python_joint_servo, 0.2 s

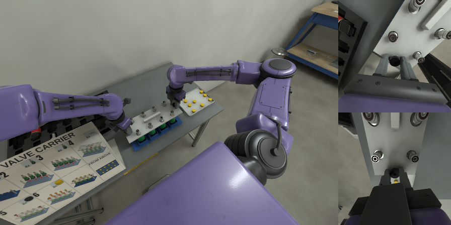R joints 107 70 64 117 -61 -94 -28, 444 -295 128, 0 0 -100, 98 20 0, 27. L joints 141 -15 31 101 -2 -46 173, 441 0 128, 1 0 -100, -89 -46 -1, 34. Torso joints 824. Base. Head -33 56. Camera 110 -39 668, 47 -30 -83, -54 -84 0
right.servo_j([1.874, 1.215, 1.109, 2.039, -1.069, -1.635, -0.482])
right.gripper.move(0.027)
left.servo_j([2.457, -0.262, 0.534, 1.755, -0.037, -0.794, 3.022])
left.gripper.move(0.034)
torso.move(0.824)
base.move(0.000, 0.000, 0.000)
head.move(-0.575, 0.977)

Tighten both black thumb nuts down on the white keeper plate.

right.servo_j([1.875, 1.211, 1.110, 2.038, -1.065, -1.637, -0.480])
right.gripper.move(0.000)
left.servo_j([2.456, -0.260, 0.534, 1.756, -0.038, -0.794, 3.020])
left.gripper.move(0.000)
